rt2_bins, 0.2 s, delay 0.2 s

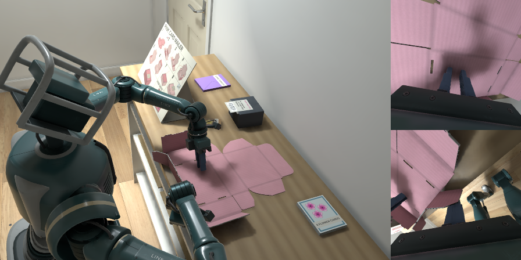R 338 -94 37, 18 38 -91, -58 -71 -41, 0. L 497 98 19, 0 -32 -95, -4 -95 32, 19. Base. Camera 19 -806 989, 35 70 -62, 91 -42 4

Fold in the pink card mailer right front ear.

0 155 133 131 128 128 128 255 128 128 128 128 128 128 208 128 128 128
